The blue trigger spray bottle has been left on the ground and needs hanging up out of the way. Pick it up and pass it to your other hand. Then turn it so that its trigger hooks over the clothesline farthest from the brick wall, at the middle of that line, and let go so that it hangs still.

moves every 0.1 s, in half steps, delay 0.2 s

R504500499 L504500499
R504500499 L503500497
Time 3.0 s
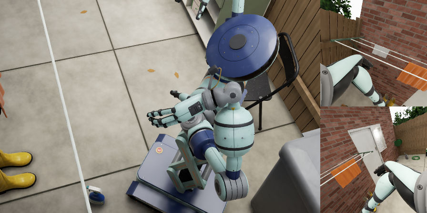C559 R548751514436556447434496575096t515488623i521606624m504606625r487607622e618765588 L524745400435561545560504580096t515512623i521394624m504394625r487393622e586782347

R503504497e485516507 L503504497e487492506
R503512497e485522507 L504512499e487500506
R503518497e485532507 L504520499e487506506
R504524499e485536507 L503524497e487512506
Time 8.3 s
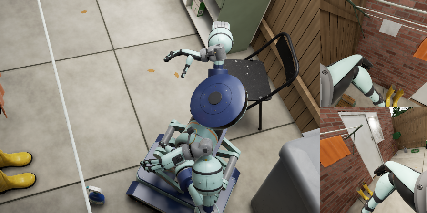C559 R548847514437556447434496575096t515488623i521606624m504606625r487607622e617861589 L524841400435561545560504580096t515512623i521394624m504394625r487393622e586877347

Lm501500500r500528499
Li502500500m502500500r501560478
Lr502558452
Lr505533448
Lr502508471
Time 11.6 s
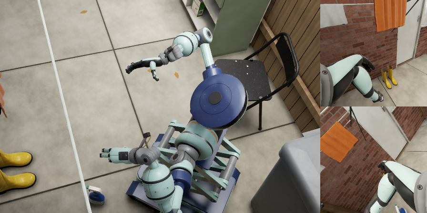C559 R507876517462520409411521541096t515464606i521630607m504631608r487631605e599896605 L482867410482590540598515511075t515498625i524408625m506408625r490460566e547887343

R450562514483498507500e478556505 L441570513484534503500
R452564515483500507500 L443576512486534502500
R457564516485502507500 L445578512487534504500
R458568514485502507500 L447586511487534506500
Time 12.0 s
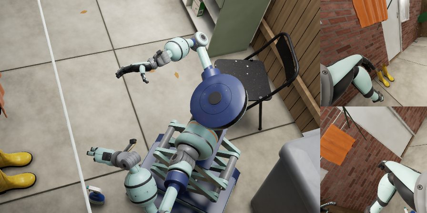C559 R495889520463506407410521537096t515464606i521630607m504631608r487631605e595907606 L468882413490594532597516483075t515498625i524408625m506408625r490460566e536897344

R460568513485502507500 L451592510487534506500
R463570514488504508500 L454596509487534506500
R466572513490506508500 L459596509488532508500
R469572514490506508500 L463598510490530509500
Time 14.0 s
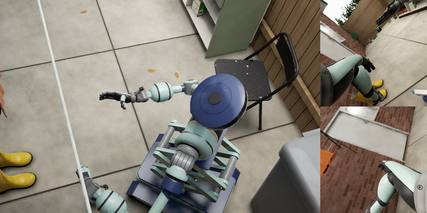C559 R472975532446473420416509553096t515464606i521630607m504631608r487631605e598983576 L441996426470595510524518405075t515498625i524408625m506408625r490460566e530961357

R515580495499508504500e496516476 L534604508492520515500
R519578494501510504500e493512479 L537602509492520515500
R521578493501510504500e492514475 L540600508492518515500
R523576493501508504500e493518471 L546598506492518515500
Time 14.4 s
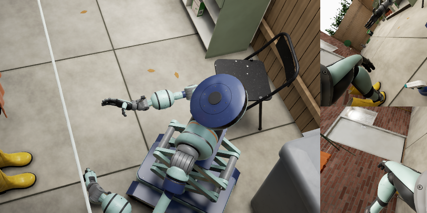C559 R474990532443471423419507558096t515464606i521630607m504631608r487631605e600988571 L447999428462592510509515402075t515498625i524408625m506408625r490460566e537970360

R524574490502506506500e493520466 L553596508492520515500
R526570489501506504500e491518467 L556592509492520515500
R525562488501506504500 L556586509492518515500
R526556489501506504500 L557580507492516515500
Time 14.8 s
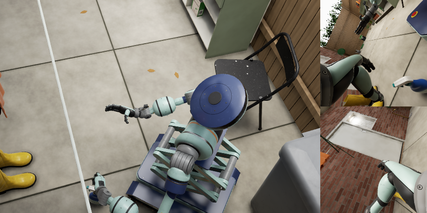C559 R479999530440470426422503562096t515464606i521630607m504631608r487631605e601992564 L457999430453588511493509401075t515498625i524408625m506408625r490460566e546978363

R524546490501504502500e485506480 L552566506492514513500
R522540491501504502500e483502487 L548554505493512511500
R518532492501504502500 L539542502495510510500
R513524494503502501500 L528532501498508507500
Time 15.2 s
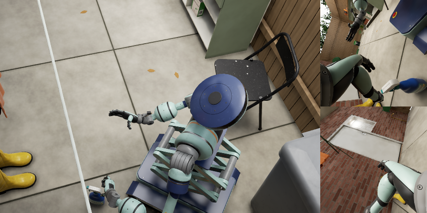C559 R484999528438469428424501565096t515464606i521630607m504631608r487631605e601994560 L468999431446583511482502402075t515498625i524408625m506408625r490460566e554982365

R507510496 L515514501499504503500
hold
hold
hold
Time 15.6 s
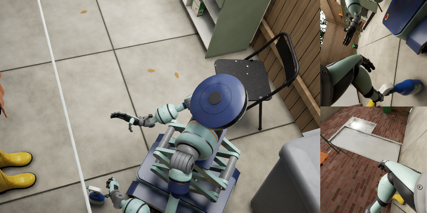C559 R486999528437470428425500566096t515464606i521630607m504631608r487631605e601995559 L471999432444582512478500402075t515498625i524408625m506408625r490460566e556984366

hold
R503496501
R503494501 L501496497
hold
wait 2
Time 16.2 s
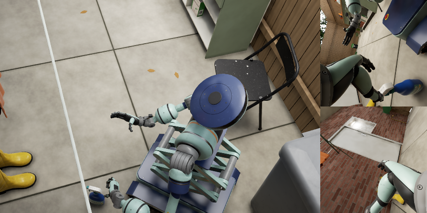C559 R486999528438469428425500566096t515464606i521630607m504631608r487631605e601995559 L471999432444582512478500402075t515498625i524408625m506408625r490460566e556983366

L484516503t500499500i500502500m501503500
L468532504t500497500i500505500m501505500
L458542505m500505500
L456546506t500497500i500505500m500505500
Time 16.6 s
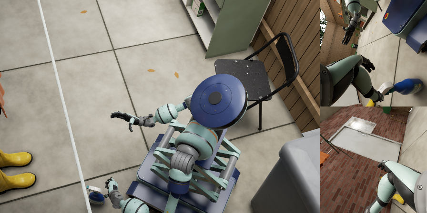C559 R486999528437470428425500566096t515464606i521630607m504631608r487631605e601995559 L468999432444582512479500402071t515497625i524411625m507411625r490460566e554986369

L458548507t500497500i500505500m500505500
L459548505i500505500m500505500
L468542504t500497500i500505500m500505500
L475534506t500497500i500505500m500505500
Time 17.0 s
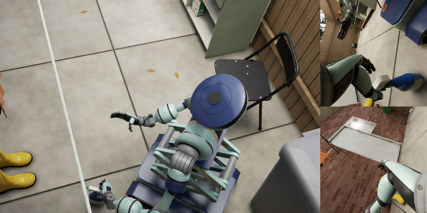C559 R486999528437470428425500566096t515464606i521630607m504631608r487631605e601995559 L457999434444582513478500402061t515494625i524418625m506418625r490460566e545991381

L483526506i500505500m500505500
L488518502t500497500i500505500m500505500
L494510502t500497500i500505500m500505500
Lt500496500i500505500m500505500
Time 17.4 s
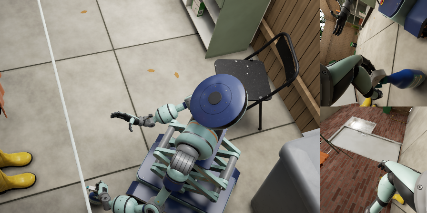C559 R486999528437470428425500566096t515464606i521630607m504631608r487631605e601995559 L454999434444582513478500402051t515490625i524424625m506424625r490460566e540993389

Lt500496500i500505500m500505500
Lt500496500i500505500m500501500
Lt500495500i500506500m500499500
Lt500495500i500501500
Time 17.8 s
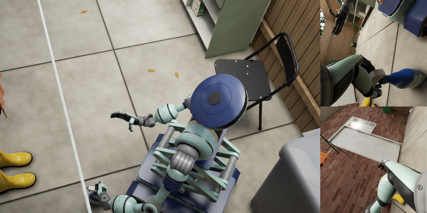C559 R486999528437470428425500566096t515464606i521630607m504631608r487631605e601995559 L453999435444582512479500402043t515486625i524429626m506428625r490460566e539993389

Lt500494500
Lt500494500
Lt500494500
Lt500494500
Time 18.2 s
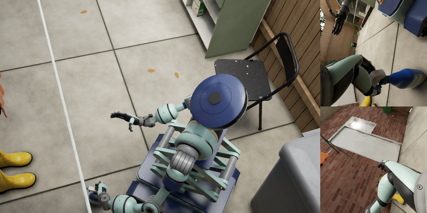C559 R486999528437470428425500566096t515464606i521630607m504631608r487631605e601995559 L453999435444582512479500402036t515479625i524429626m506427625r490460566e539993389

Lt500494500
Lt500494500
Lt500494500
Lt500495500
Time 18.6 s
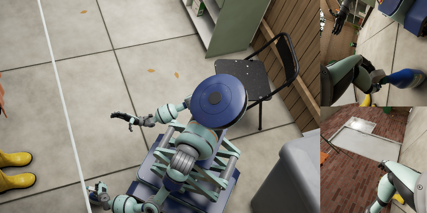C559 R486999528437470428425500566096t515464606i521630607m504631608r487631605e601995559 L453999435444582512479500402029t515472625i524429626m506427625r490460566e539993389

Lt500495500
Lt500495500
Lt499495500
Lt499495500
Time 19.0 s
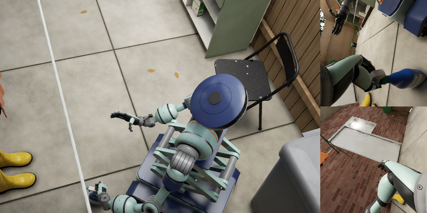C559 R486999528437470428425500566096t515464606i521630607m504631608r487631605e601995559 L453999435444582512479500402023t515466625i524429626m506427625r490460566e539993389

Lt500492497i499507499m500505499
Lt503476489i498516496m499513496r500500498
Lt505463478i497524492m499520492r500500497
Lt506459475i497525491m499520491r500500497
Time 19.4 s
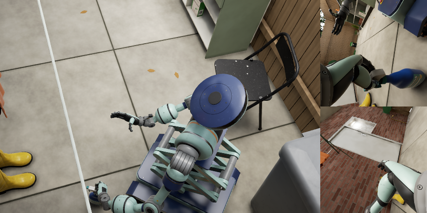C559 R486999528437470428425500566096t515464606i521630607m504631608r487631605e601995559 L453999435444582512479500402019t515463624i523429626m506429625r490460565e539993389

Lt506460476i498526491m499520492r500500497
Lr500500497
Lr500500497
L502494499r500500497
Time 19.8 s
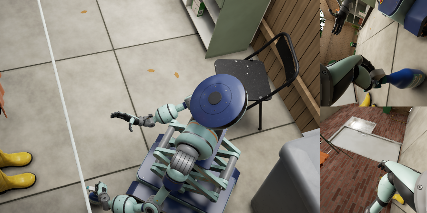C559 R486999528437470428425500566096t515464606i521630607m504631608r487631605e601995559 L453999435444582512479500402017t515462624i524430626m506430625r490460562e539993390

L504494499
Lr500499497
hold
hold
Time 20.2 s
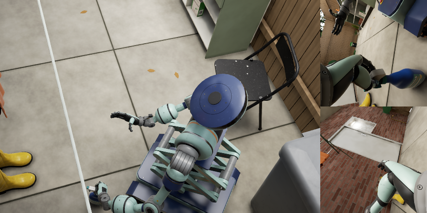C559 R486999528437470428425500566096t515464606i521630607m504631608r487631605e601995559 L454999435444582512479500402017t516462624i525430626m506430625r490459558e540993389

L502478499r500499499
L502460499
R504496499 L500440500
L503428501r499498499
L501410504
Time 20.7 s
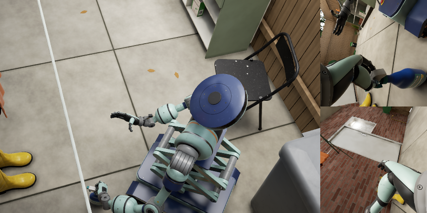C559 R486999528437470428425500566096t515464606i521630607m504631608r487631605e601995559 L454999434444582512479500402017t517462624i526430626m505430625r490458556e541991384

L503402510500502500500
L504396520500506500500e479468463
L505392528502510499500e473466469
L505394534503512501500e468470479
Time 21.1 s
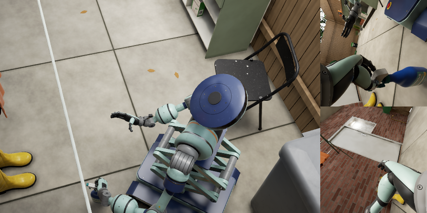C559 R486999528437470428425500566096t515464606i521630607m504631608r487631605e601995559 L454999436445582512477499403017t517463624i526430626m505430625r489457555e542985373

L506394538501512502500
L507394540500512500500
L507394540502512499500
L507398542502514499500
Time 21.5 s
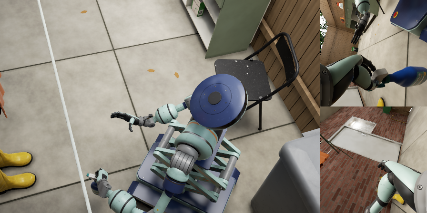C559 R486999528437470428425500566096t515464606i521630607m504631608r487631605e601995559 L455999444445582517469499405017t517463624i526430626m505430625r489456555e536977367

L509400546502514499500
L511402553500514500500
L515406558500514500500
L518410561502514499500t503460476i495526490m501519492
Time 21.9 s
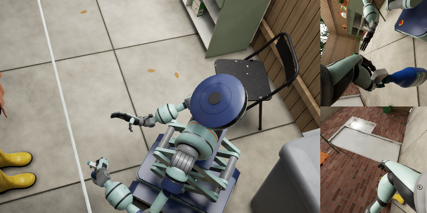C559 R486999528437470428425500566096t515464606i521630607m504631608r487631605e601995559 L456999454448582523460500408017t517463624i526430626m505430625r489456555e528973368

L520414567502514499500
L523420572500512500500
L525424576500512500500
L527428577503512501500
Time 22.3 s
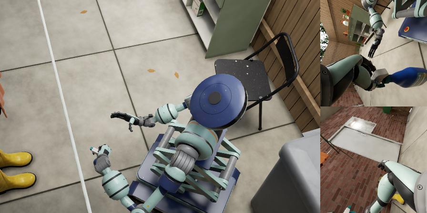C559 R486999528437470428425500566096t515464606i521630607m504631608r487631605e601995559 L460993471451582528450499413017t517463624i526430625m508430625r489456555e518971376

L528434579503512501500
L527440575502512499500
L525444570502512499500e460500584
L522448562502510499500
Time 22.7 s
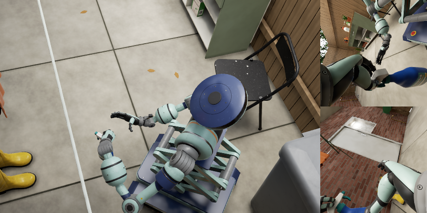C559 R486999528437470428425500566096t515464606i521630607m504631608r487631605e601995559 L465981487453582532443500418017t517463624i526431625m508430625r489456555e508971390

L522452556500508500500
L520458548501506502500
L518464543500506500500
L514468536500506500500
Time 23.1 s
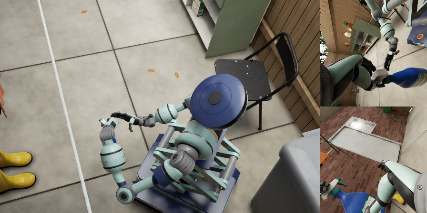C559 R486999528437470428425500566096t515464606i521630607m504631608r487631605e601995559 L469971502455582536437500422017t517463624i526431625m508430625r489456555e501969403

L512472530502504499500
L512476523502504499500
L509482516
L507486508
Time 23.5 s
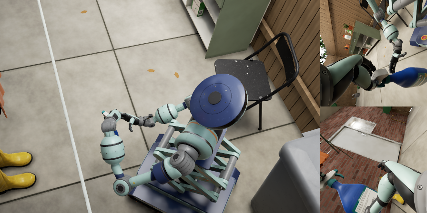C559 R486999528437470428425500566096t515464606i521630607m504631608r487631605e601995559 L471966508457582537435500424017t517463624i526431625m508430625r489456555e498967411

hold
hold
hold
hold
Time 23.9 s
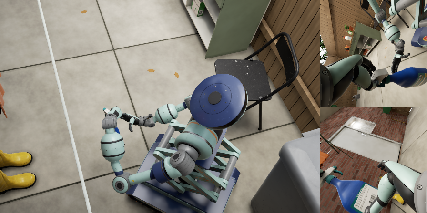C559 R486999528437470428425500566096t515464606i521630607m504631608r487631605e601995559 L472965510457582538434500425017t517463624i526431625m508430625r489456555e498967412

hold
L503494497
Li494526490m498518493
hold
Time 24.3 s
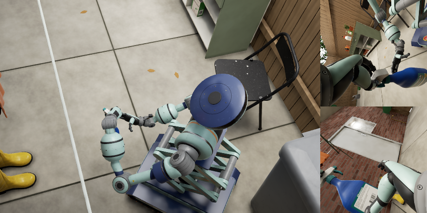C559 R486999528437470428425500566096t515464606i521630607m504631608r487631605e601995559 L472965510457582538434500425017t517463624i526431625m508430625r489456555e498967412

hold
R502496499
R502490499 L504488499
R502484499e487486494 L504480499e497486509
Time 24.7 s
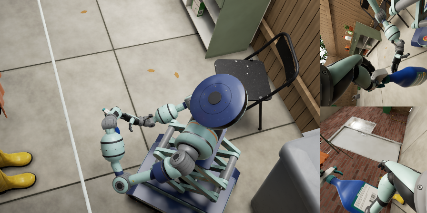C559 R486999528437470428425500566096t515464606i521630607m504631608r487631605e601995559 L472965510457582538434500425017t517462624i523430625m506430625r489456555e498967412

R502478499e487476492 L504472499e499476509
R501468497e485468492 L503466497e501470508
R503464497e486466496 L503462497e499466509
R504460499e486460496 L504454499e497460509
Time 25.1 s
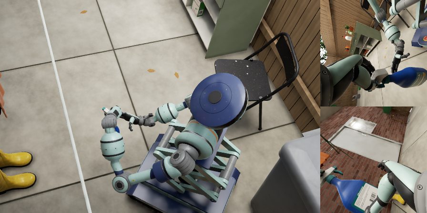C559 R486999528437470428425500566096t515464606i521630607m504631608r487631605e601991559 L472961510457582538434500425017t517462624i522430625m506430625r489456555e498963412

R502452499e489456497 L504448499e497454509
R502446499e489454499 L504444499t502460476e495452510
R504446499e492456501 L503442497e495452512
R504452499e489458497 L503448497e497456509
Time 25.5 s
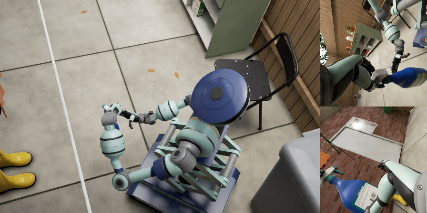C559 R486999528437470428425500566096t515464606i521630607m504631608r487631605e602982560 L472953510457582538434500425017t517462624i522430625m506430625r489456555e497954412

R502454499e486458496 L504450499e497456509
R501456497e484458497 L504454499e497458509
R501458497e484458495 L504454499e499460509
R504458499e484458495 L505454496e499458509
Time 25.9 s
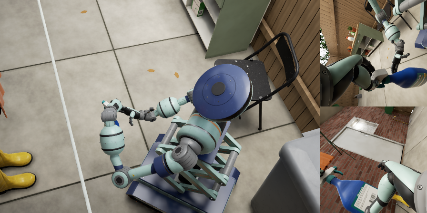C559 R486998528437470428425500566096t515464606i521630607m504631608r487631605e603973560 L472943510457582538434500425017t516462624i522430625m506430625r489456555e497944412

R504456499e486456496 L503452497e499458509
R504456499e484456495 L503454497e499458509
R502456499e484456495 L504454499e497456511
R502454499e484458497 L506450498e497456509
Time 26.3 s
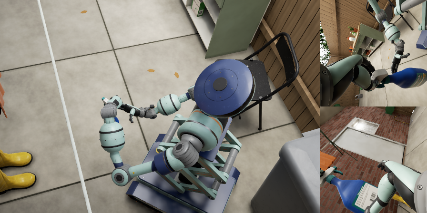C559 R486990528437470428425500566096t515464606i521630607m504631608r487631605e603964560 L472934510457582538434500425017t516462624i522430625m506430625r489456555e497936412

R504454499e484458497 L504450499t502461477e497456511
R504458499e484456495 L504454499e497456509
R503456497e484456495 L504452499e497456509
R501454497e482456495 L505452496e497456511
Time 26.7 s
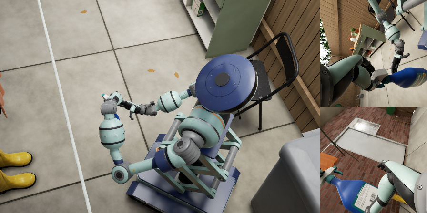C559 R486980528437470428425500566096t515464606i521630607m504631608r487631605e603955560 L472925510457582538434500425017t516462624i522430625m506430625r489456555e497926412

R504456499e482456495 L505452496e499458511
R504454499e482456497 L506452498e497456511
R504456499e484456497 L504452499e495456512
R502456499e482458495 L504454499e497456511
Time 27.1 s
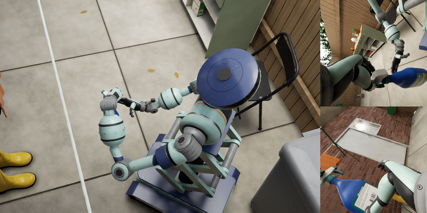C559 R486972528437469428425500566096t515464606i521630607m504631608r487631605e603946560 L472916510457582538434500425017t516462624i522430625m506430625r489456555e497917412

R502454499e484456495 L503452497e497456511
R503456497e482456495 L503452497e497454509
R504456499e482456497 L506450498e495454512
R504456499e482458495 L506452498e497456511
